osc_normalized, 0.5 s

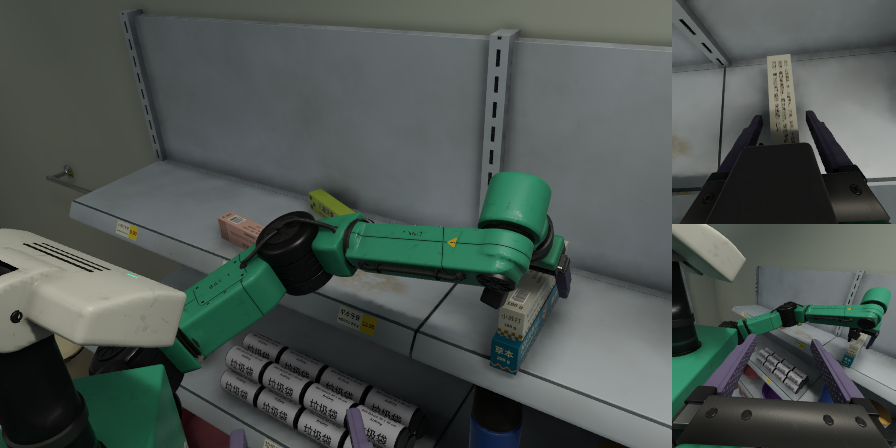R 265 -75 1450, 3 100 -7, 100 -3 3, 80. L 626 223 1320, 41 42 -81, 71 -70 0, 64. Camera 270 -378 1810, 11 86 -50, 98 -17 -7

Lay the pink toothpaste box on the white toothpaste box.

[-0.001, -0.003, 0.000, 0.000, 0.000, 0.000, -1.00, -0.239, -0.099, 0.475, -0.002, 0.000, -0.065, -0.59]
